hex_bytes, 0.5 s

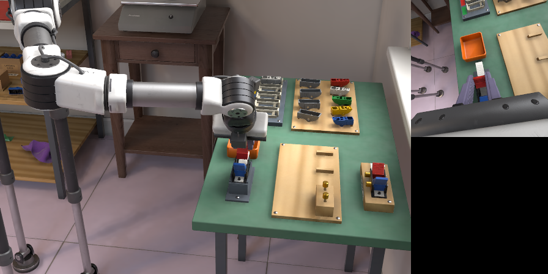R 72 670 1143, 9 80 59, 99 1 -17, 24. Base. Camera 760, -1 50 87, 100 2 0

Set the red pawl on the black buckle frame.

7BE80185D80A7F7806FFF800800800
